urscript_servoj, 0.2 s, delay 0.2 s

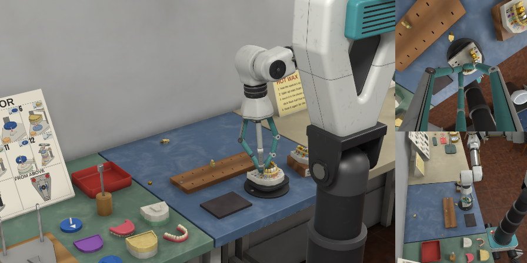R joints 66 43 -101 125 65 -81 -118, 386 -123 71, -9 -4 -99, -91 -39 10, 6, tips 0 -3 198, 12 5 199, -11 6 199. Torso joints 513. Base. Camera -753 878 869, 74 -52 -42, -58 -82 -1
servoj([1.1593, 0.7588, -1.7685, 2.1773, 1.1290, -1.4161, -2.0587])
rq_move(246)
set_thumb([0.000, -0.003, 0.198])
set_index([0.012, 0.005, 0.199])
set_middle([-0.011, 0.006, 0.199])
set_torso([0.513])
set_base([0.000, 0.000, 0.0000])

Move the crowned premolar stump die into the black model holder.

servoj([1.1507, 0.7613, -1.7731, 2.1731, 1.1216, -1.4083, -2.0598])
rq_move(255)
set_thumb([0.000, 0.000, 0.197])
set_index([0.002, 0.003, 0.196])
set_middle([-0.001, 0.003, 0.196])
set_base([0.000, 0.000, -0.0001])
